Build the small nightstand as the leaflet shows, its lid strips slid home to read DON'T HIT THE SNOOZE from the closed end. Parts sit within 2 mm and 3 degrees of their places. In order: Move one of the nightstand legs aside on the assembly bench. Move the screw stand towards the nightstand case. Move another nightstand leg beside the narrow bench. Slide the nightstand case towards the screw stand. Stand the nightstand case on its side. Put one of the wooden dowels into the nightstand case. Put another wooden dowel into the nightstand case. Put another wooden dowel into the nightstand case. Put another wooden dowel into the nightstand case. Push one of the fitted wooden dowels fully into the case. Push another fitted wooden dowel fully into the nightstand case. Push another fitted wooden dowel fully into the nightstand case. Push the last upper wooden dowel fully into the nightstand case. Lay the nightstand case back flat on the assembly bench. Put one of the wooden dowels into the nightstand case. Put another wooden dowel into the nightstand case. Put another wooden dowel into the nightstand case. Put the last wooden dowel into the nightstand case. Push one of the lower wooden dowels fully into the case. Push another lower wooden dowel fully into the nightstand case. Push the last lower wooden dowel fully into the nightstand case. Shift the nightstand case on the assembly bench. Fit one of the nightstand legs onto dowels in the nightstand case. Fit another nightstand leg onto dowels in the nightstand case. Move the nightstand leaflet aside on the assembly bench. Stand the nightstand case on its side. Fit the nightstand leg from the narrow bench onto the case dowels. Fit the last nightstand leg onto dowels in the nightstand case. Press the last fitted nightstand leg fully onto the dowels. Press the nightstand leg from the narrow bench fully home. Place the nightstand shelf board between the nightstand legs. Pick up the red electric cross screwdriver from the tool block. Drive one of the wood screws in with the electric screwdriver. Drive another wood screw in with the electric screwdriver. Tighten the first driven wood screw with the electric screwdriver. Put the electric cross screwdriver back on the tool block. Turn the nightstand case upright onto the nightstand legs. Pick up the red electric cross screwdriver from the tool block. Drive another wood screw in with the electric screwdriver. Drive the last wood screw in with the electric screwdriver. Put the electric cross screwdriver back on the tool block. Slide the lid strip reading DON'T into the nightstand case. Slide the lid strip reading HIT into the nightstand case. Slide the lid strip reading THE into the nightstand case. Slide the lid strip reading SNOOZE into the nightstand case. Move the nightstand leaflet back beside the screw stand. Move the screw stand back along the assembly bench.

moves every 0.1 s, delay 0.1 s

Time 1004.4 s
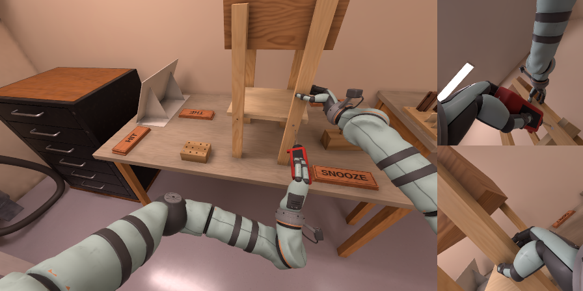C543 R566562374420500560560500580026t512520604i519559605m503560606e599581259 L550591324530500595500600501033t529485604i515437605m503442604e467593298 E517530

hold
Rt504536484m500487496
hold
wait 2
R498498498500500500500
hold
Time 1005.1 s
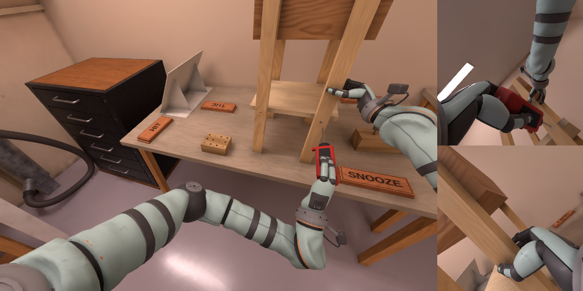C543 R577561369425500566566500575026t511520604i519559605m502560606e602580251 L558590320537500593500600501033t529485604i515437605m503442604e472593300 E521531

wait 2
Rt502528489i499481494m501491497
Rt501510498i500493499m500497499
Rt500499500i499500500m500501500 Lt496479496i500513498m500503499
Rt500499500i499501500m500501500
Rt500499500i499501500m500501500 Lt495480496i501512498
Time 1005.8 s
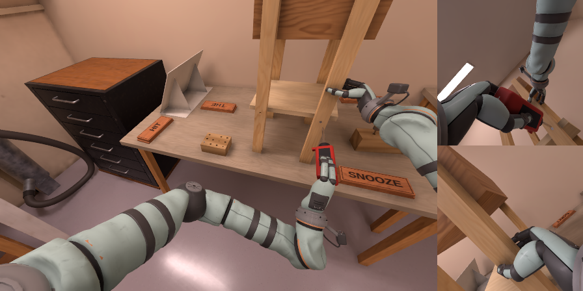C543 R577561369425500566566500575030t511518604i519561606m501562606e602580251 L558590319537500593500600501033t529485604i515437605m503442604e472593300 E521531

Rt500498500i500501500m500502500
Rt500494500i500504500m500505500
Rt501490500i499510499m501510499
Rt502486500i499516499m502513499
Ri499509499m502508499
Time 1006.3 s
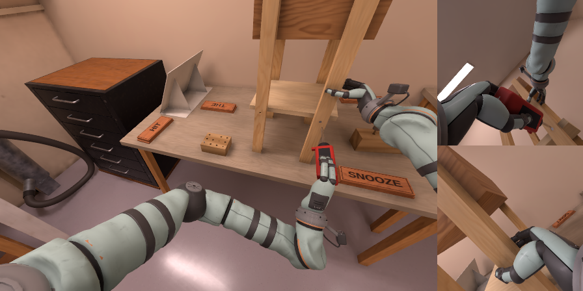C543 R577561369425500566566500575051t512509604i518573606m502572605e601580251 L558590320537500593500600501033t528485604i515437606m503441604e472593300 E521531

R498498499
Rt500498500
hold
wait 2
R499498497 L496497498498500500500
R500499497 L493496497495500501500
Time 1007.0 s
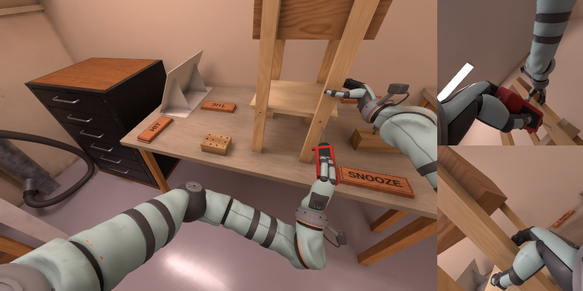C543 R577562369425500566566500575060t512503604i518576605m503576605e602580251 L557590319537501593499600499033t528485604i516437606m503441604e472593300 E521531

R500499496 L488494498492500503500
R500498496 L483492500489500504500
R500498496 L476489506487499505500
R500498496 L470486512485499505500e470491516
R500498497 L465484519484500505500e464486519
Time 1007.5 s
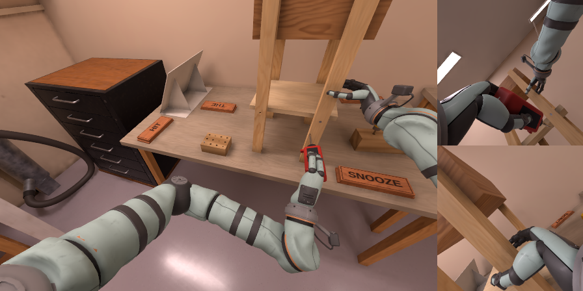C543 R579562368425500566566500575060t512503604i518576605m503576605e603580250 L549588321536522591492598480033t528485604i516437606m503441604e464592305 E521531

R500498497 L462482524484500506500e459484518
R500498496 L460482529484499506500e456481516
R501497495 L460481531485499505500e455476514
R502498495 L461482532486500505500e455471512
R502498495 L462482533486500505500e456467509
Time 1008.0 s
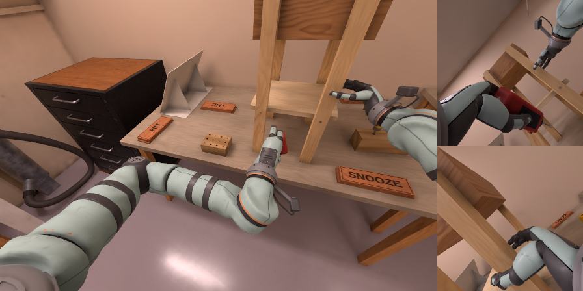C543 R580562366425500566566500575060t512503604i518576605m503576605e604580249 L528580336532552579481585451033t528485604i516437606m503441604e441582314 E521531

R503498494 L462483535487499505500e457464505
R504498493 L462483535487499505500e458461500
R504498493 L463484535487499505500e461461496
R504497493 L464484536487499504500e465462493
R504498493 L464485537487499505500e469466491
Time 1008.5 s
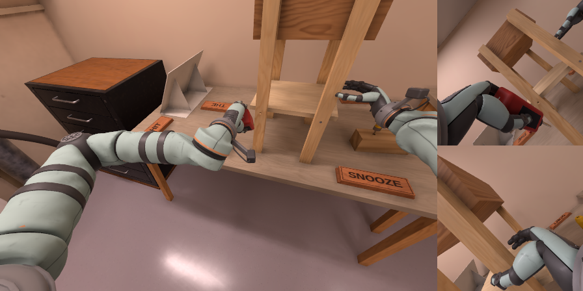C543 R583562364425500566566500575060t512503604i518576605m503576605e607579246 L506573358525576560473565429033t527485604i516437606m503441604e414558315 E521531

R504498493 L464485537487500505500e475470490
R504499494 L464487538486500505500e482475491
R503498494 L464488538486499505500e489478493
R503498494 L464489538485499505500
R503498495 L466491537485500506500
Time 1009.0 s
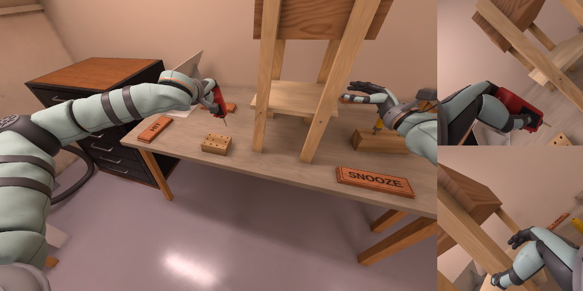C543 R586562362425500566566500575060t512503604i518576605m503576605e609579243 L488569377517590540469543416033t527485604i516437606m503441605e404546310 E521531

R502498496 L469495534484500506500
R502498496 L472498531484500506500
R502498496 L477502526484500507500
R501498495 L482507520485500507500
R501498495 L489515511489500505500
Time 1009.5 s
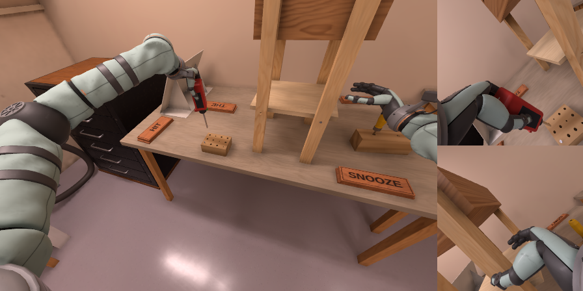C543 R587562360425500566566500575060t512503604i518576605m503576605e611578242 L473569394506599510465511407033t527485604i516437606m503440605e410541313 E521531

R501498495 L495522504493499503500
R501497495 L498520500
R501497496 L499515499
L500507498
R499498497
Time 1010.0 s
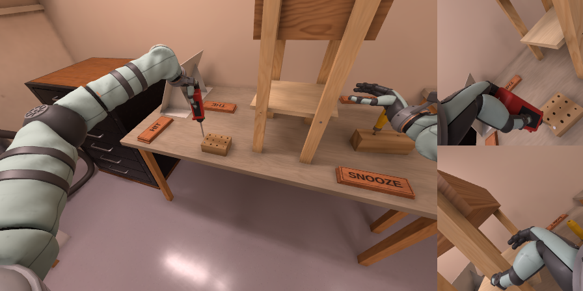C543 R589562359425500566566500575060t512503604i518576605m503576605e612577240 L470580396502600501465501406034t527485604i516437606m503440605e415545315 E521531

hold
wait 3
L501497498
R499498497 L502496497
hold
L500497498
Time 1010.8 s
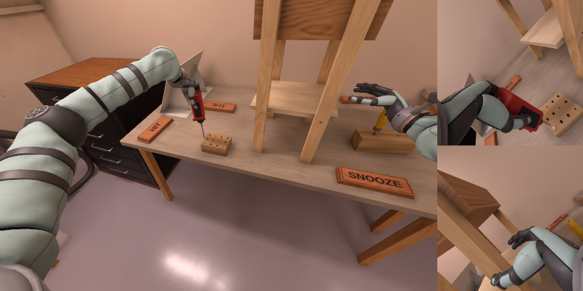C543 R589562359425500566566500575060t512503604i518576605m503576605e612577240 L471580396502600501465501406034t527485604i516437606m503440605e415545315 E521531

hold
R499498498
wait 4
L500501498500501501500
L501506497
L501508497500500501500
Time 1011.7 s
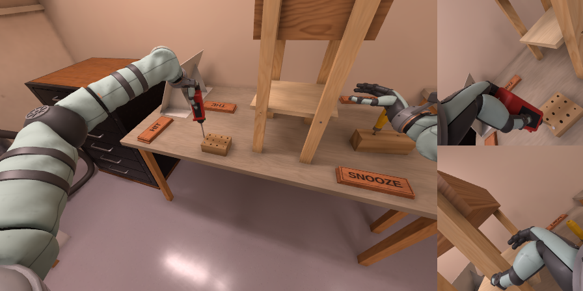C543 R589562359425500566566500575060t512503604i518576605m503576605e612577240 L471581396501600501465501406034t527485604i516437606m503440605e415546315 E521531

L501507497
L500503498
hold
L500497498
hold
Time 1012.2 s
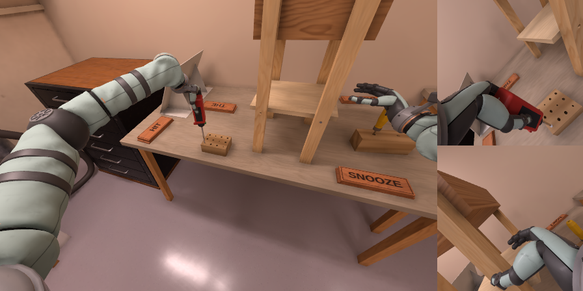C543 R589562359425500566566500575060t512503604i518576605m503576605e612577240 L471585395500600501465501406034t527485604i516437606m503440605e415547315 E521531

hold
L500499499
L500501499
L500502498
L500503498
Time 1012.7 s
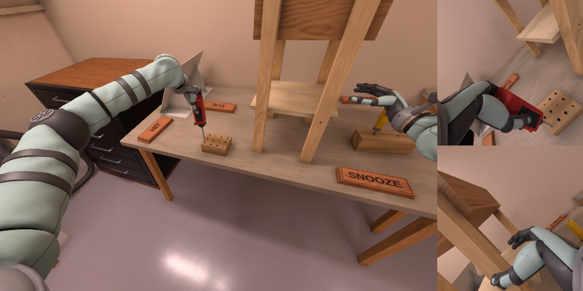C543 R589562359425500566566500575060t512503604i518576605m503576605e612577240 L471586396500600501465501406033t527484604i516436606m503440605e415548316 E521531

hold
L499502499499500501500
hold
L500500499500500500500
hold
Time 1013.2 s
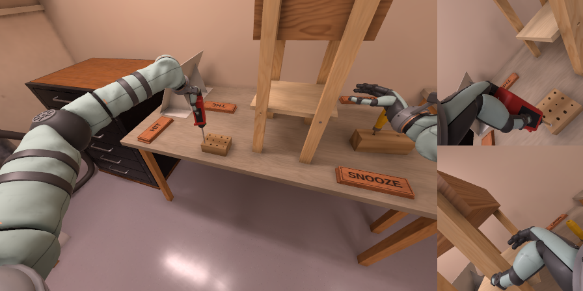C543 R589562359425500566566500575060t512503604i518576605m503576605e612577241 L471586396500600500465500406033t527484604i516436606m503440604e416548316 E521531

hold
hold
hold
hold
hold
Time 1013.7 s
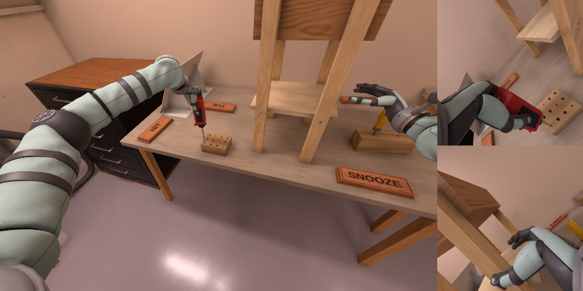C543 R589562359425500566566500575060t512503604i518576605m503576605e612577241 L471586396500600501465501406033t527484604i516436606m503440604e416548316 E521531

hold
hold
L499497499
L499492499
L500484498
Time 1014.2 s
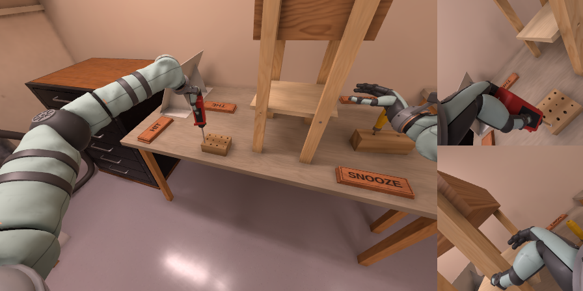C543 R589562359425500566566500575060t512503604i518576605m503576605e612577241 L471586396500600500465500406033t527484604i516436606m503440605e416548316 E521531

L500477497
L500474497
L500472498
L500473498
L500476499
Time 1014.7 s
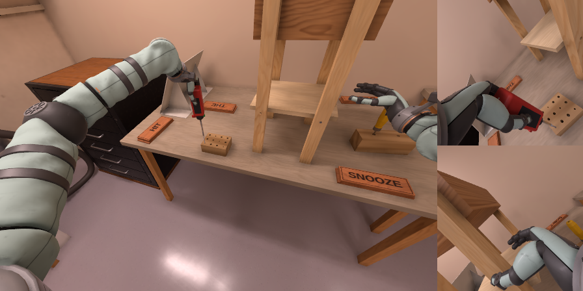C543 R589562359425500566566500575060t512503604i518576605m503576605e612577240 L471574395500600500465500406033t527484604i516436606m503440605e416544316 E521531

L500484499
hold
L500497498
hold
hold
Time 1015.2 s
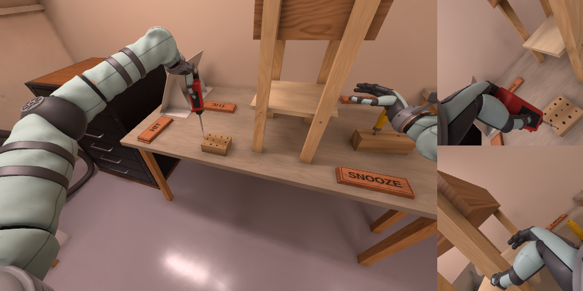C543 R589562359425500566566500575060t512503604i518576605m503576605e612577240 L471570395500600500465500406033t527484604i516436606m503440605e418541316 E521531

hold
hold
hold
hold
R496497493 L502491509505500497500
R493495487501500499500 L504485520510501494500
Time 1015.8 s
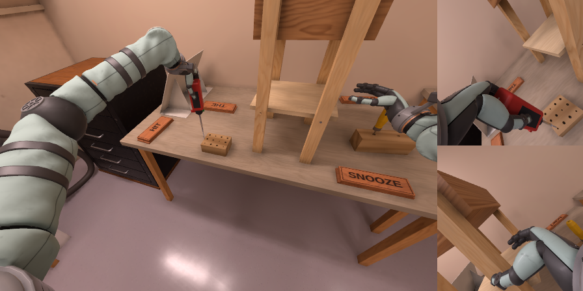C543 R588562358425500566566500575060t512503604i518576605m503576605e612578240 L471569397502600503465503406033t527484604i516436606m503440605e418541316 E521531

R490494483 L506483523514501493500
R487494482502500500500 L507483521516500492500
R484493481503499500500 L508485516517498492500
R482492482503499499500 L508488511517497493500
R479493485 L509491503518497493500
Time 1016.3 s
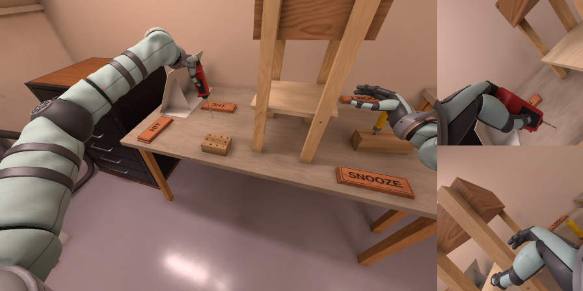C543 R582559350425499566566497575060t512503604i518576605m503576605e611586236 L475562409513595528468530410033t527484604i516436606m503440605e419543317 E521531

R477494488502500499500 L510494497518496493500
R476494492 L510497490517495494500
R476495496502500500500 L511500484516495495500
R475496500 L512503478516494495500e490520496
R475497503501500500500 L511505474517493495500e492524496
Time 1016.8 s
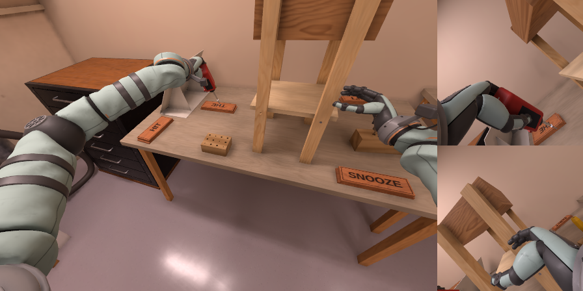C543 R568557347425498566566494575060t512503604i518576605m503576605e601597238 L482562404519578560482563424033t527484604i516436606m503440605e411552314 E521531

R476497506 L511506470517494496500
R477498508501501500500 L512508465517494496500
R478499510 L512511461517494496500
R480499512 L512513458517494497500
R481499513 L512515454518494498500e507539493
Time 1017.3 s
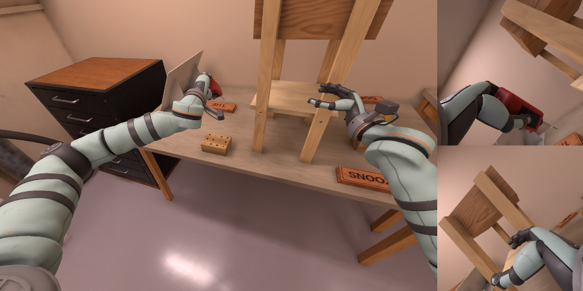C544 R557557352425497567567493574060t512503604i518576605m503576605e592600245 L487566388517556581494583444033t527485604i516436606m503440605e409565311 E521531

R482500514499501500500 L512516451518495498500e509538491
R482500516 L512517450517497498500e509537489
R483501516499501501500 L511517450516499499500e508535488
R485501517 L510518449516500499500e507532487
R487501519499501500500 L510519450515501499500e506528486
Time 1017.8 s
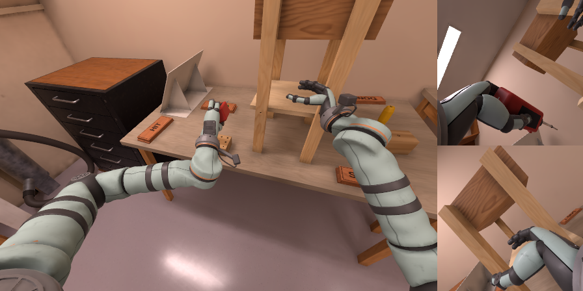C544 R547558361426498567567495574060t512503604i518576605m503576605e582599253 L493575362514527595500596472034t527485604i516437606m503440605e412585305 E521531

R488501519499501500500 L510518450514503500500e504522486
R489502519499501501500 L509518450513505501500e502519487
R492503518498501501500 L508519450511508501500e500516488
R494502517 L508519451509510500500e498513490
R496501515499501500500 L508517451507511500500e498510491
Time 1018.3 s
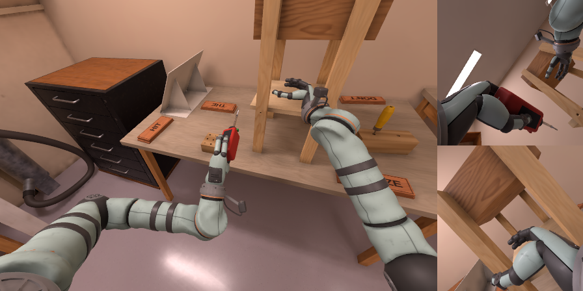C543 R541560373427499568568497573060t512503604i518576605m503576605e574595261 L497584335525504597500600495033t527485604i516437606m503440605e412598298 E521531

R499501512498502500500 L508516456504512500500e498507492
R500500508 L510510483502509500500
R500500506 L513504511501504501500
R501501506499500501500 L512501521
R501500506 L509500517
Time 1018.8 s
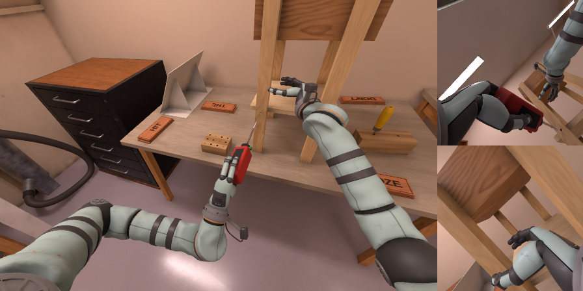C543 R541562380428500569569500572060t512503604i518576605m503576605e570589265 L504591327539499592500600501033t527485604i516437606m503440605e414600296 E521531

L504499508
R500498498
L500497498
hold
hold
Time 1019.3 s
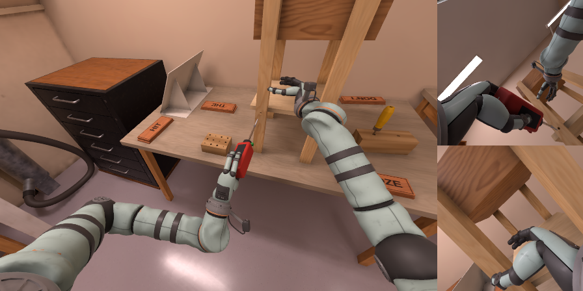C543 R541562381428500569569500572060t512503604i518576605m503576605e570589266 L504591329539500592500600500033t527485604i516437606m503440605e415600297 E521531

hold
R501498499 L501498500
R502498499
hold
hold
hold
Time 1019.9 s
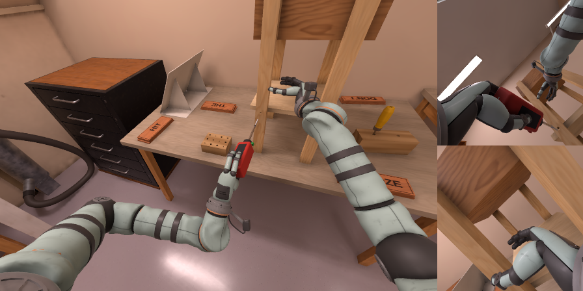C543 R541562381428500569569500572060t512503604i518576605m503576605e570588266 L505591329539500592500600500033t527485604i516437606m503440605e415600297 E521531

hold
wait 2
R491498507 L501498501501501499500
R482498515 L502497504
R481498514 L502497505501501500500
R485498511 L502497504501501500500
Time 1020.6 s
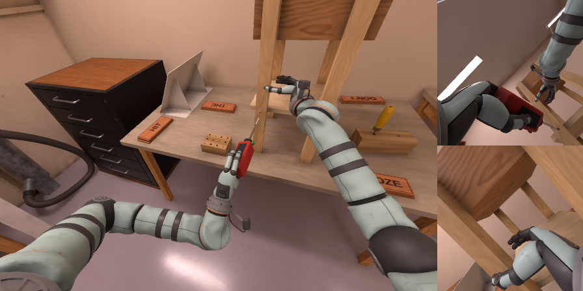C543 R537562385428500569569500572060t512503604i518576605m503576605e566585269 L505591330539499592501600501033t527485604i516437606m503440605e415600298 E521531

R490497507 L502497503
R493497504 L502496503501501499500
R497498501
L500497499501500500500
hold
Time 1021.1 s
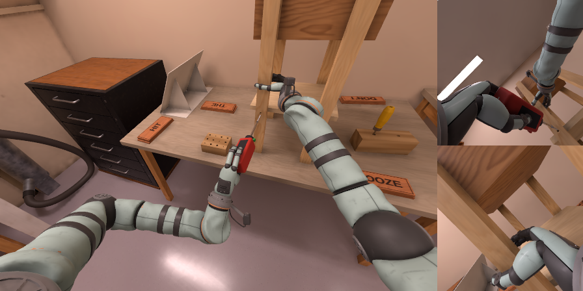C543 R532562390428500569569500572060t512503604i518576605m503576605e560580272 L506590333541498591501600502033t527485604i516437606m503440605e415599298 E521531

hold
hold
hold
L501498499
R501497498
hold
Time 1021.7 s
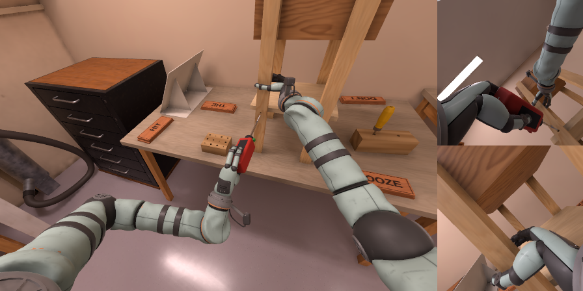C543 R532562390428500569569500572060t512503604i518576605m503576605e560580272 L506590333541497591501600502033t527485604i516437606m503440605e415599298 E521531

hold
R500498497
hold
Rt501507500i500493500m500495500
hold
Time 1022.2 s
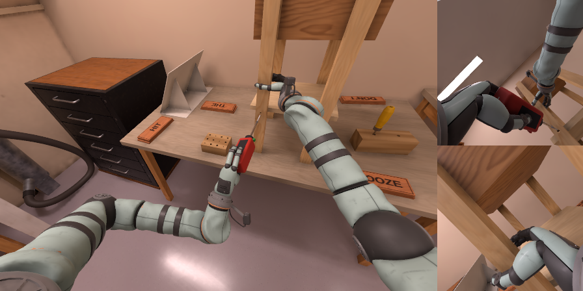C543 R532562389428500569569500572060t512503604i518576605m503576605e560580272 L506590333541497591501600502033t527485604i516437606m503440605e415599298 E521531

Rt500506500i500494500m500495500
Rt500505500i500494500m500495500
Rt500505500i500495500m500495500
Ri500495500m500495500
Rt500504500i500495500m500495500
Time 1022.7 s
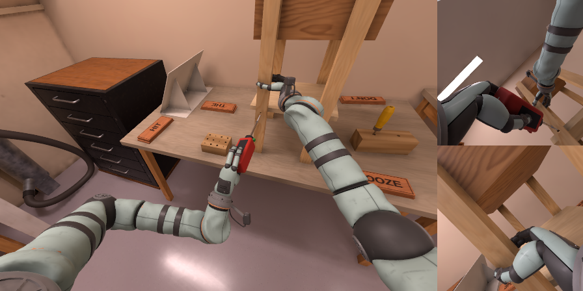C543 R532562390428500569569500572040t513513604i518565605m504567605e560580272 L506590333541497591501600502033t527485604i516437606m503440605e415599298 E521531

Rt500504500m500495500
Rt500504500i500496500m500495500
Rt500500501i500496500m500495500
Rt500498500i500496500m500495500
Rt500501500i500501500m500501500
Rt501517497i499492498m500497499
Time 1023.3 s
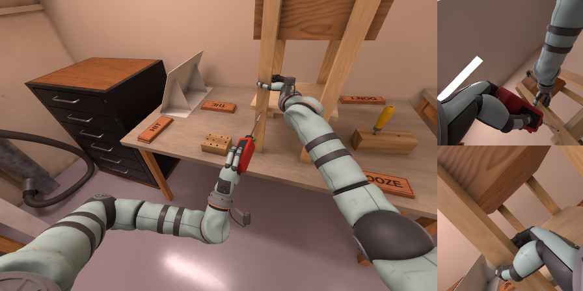C543 R532562390428500569569500572032t513514605i518559605m504559605e560580272 L506590333541497591501600502033t527485604i516437606m503440605e415599298 E521531

Rt503531491i499483495m500491497
Rt504538484i499475491m500487495
Rm500487495
R501498498500501500500t504537484i499474490m501485495
hold
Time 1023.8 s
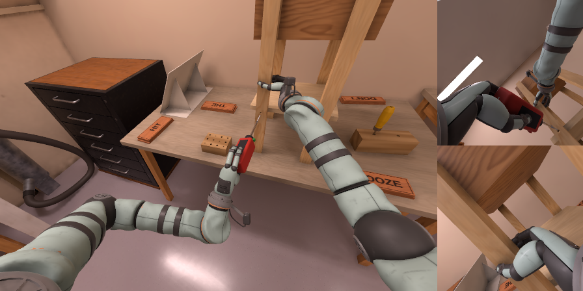C543 R532562389428500569569500572027t513519604i517559605m503559605e561580272 L506590333541497591501600503033t527485604i516437606m503440605e415599298 E521531

Ri501473489m501485494
hold
hold
L502497501e503497504
L503497504500499500500
hold
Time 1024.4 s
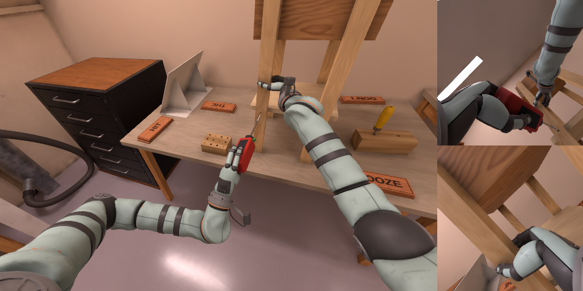C543 R532562389428500569569500572027t512519604i516559605m504559605e561580272 L506590333541497591501600503033t527485604i516437606m503440605e416598299 E521531

hold
hold
hold
L501497499
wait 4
L501498500
L502499502500501500500
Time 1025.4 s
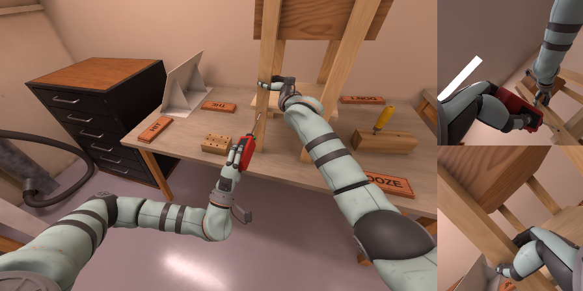C543 R532562389428500569569500572027t512519604i516559605m504559605e561580272 L507590334540498592501600502033t527485604i516437606m503440605e417598299 E521531

L502498503
L502497503
hold
hold
hold
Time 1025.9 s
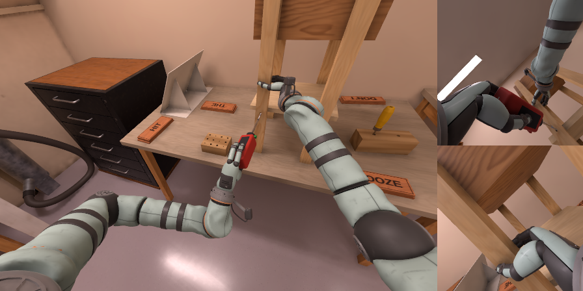C543 R532562389428500569569500572027t512519604i516559605m504559605e561580272 L507590336541498591501600502033t527485604i516437606m503440605e417598300 E521531

hold
hold
L502498502
L503498506
L505498509
L505499510
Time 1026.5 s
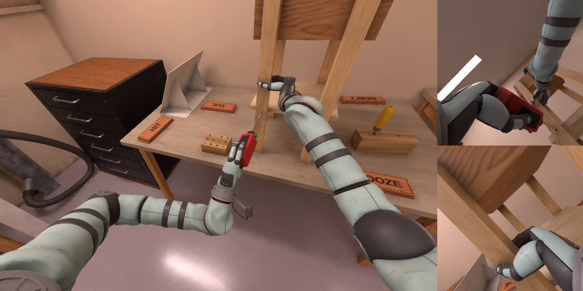C543 R532562389428500569569500572027t512519604i516559605m504559605e561580272 L509590339541498591501600502033t527485604i516437606m503440605e418597301 E521531

L505499510501499500500
L505498509
L504498505
hold
hold
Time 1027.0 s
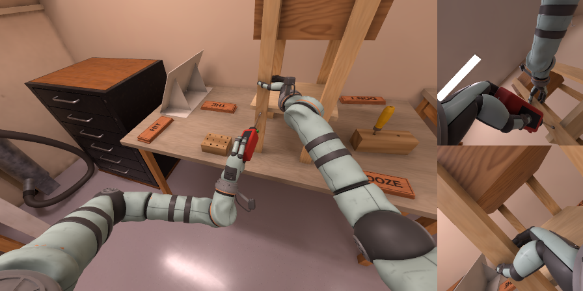C543 R532562389428500569569500572027t512519604i516559605m504559605e560580272 L510590343540497592501600503033t527485604i516437606m503440605e420597301 E521531

hold
hold
Lt499476493i501516496m500505498
Rt503537484m499485494 Lt500463485i501525492m500510496
Lt500458481i501528490m501511496
Lt498458480i501529489m501511496
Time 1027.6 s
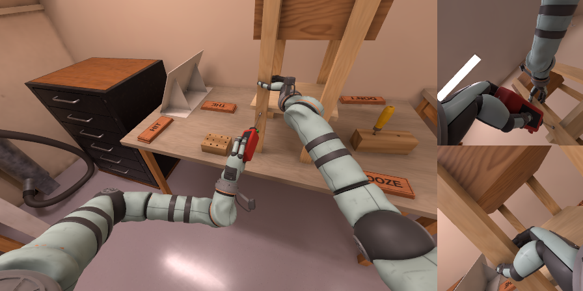C543 R532562389428500569569500572027t512519604i516559605m503559605e561580272 L510590343540497592501600502031t531483603i515438605m502443604e420597302 E521531

hold
Lt493460482i505527491
hold
L501498502
L503498504
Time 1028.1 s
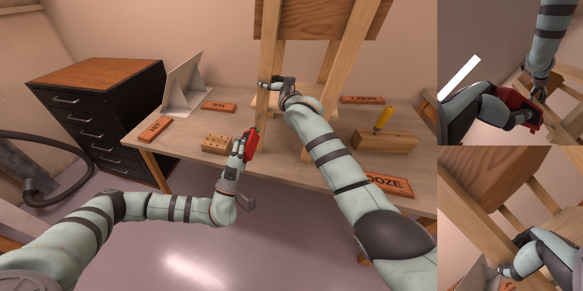C543 R532562389428500569569500572027t512519604i515559605m502559605e561580272 L510590343540497592501600503028t534482603i514438605m502444603e421597302 E521531

L504497505
L504498507
L504498507t491460482i503528490
L503498507t486460482i503529489m502509497
L503498508
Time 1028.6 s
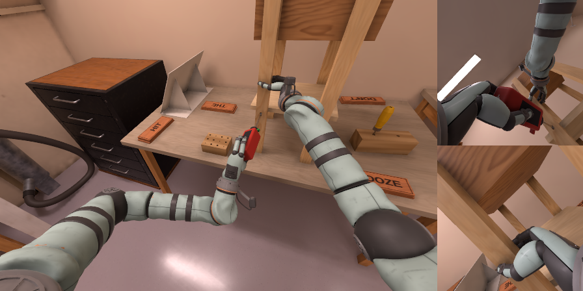C543 R532562390428500569569500572027t511519604i515559605m502559605e561580273 L511590345540497592501600503027t534481602i513438605m502444603e422598302 E521531

hold
L504498507
L504498508
hold
Rt503536484m502485494
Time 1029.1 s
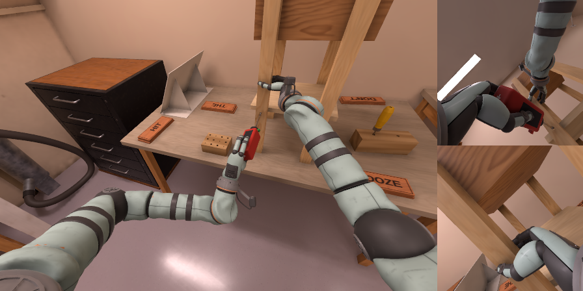C543 R532562390428500569569500572027t511519604i515559605m502559605e561580273 L512590345540497591501600503030t532484603i518438605m504444603e422597303 E521531

L504499507
hold
L504498507
hold
hold
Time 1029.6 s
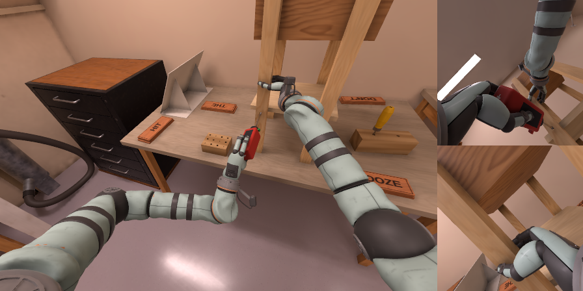C543 R532562390428500569569500572027t511520604i515559605m503560605e561580273 L512590346540497592501600503030t532484603i518438605m504444603e422597303 E521531

L503498507
L504498507
hold
L503499507
hold
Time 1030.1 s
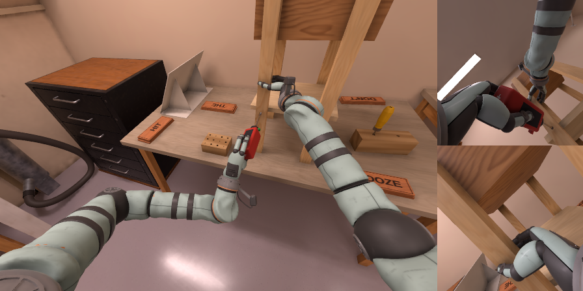C543 R532562390428500569569500572027t511520604i515559605m503560605e561580273 L512590346540497592502600503030t532484603i518438605m504444603e422597303 E521531

hold
hold
hold
hold
hold
